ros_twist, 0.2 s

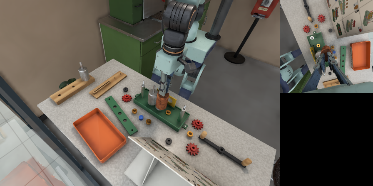R 463 124 237, -1 0 -100, 100 -8 -1, 11. Base. Camera 857 280 671, -55 -38 -75, -60 80 2

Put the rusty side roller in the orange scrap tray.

twist: {linear: {x: 0.223, y: -0.095, z: -0.022}, angular: {x: 0.01, y: 0.02, z: -0.09}}
gripper: {position: 0.000}
cmd_vel: {linear: {x: 0.000, y: 0.000}, angular: {z: 0.00}}
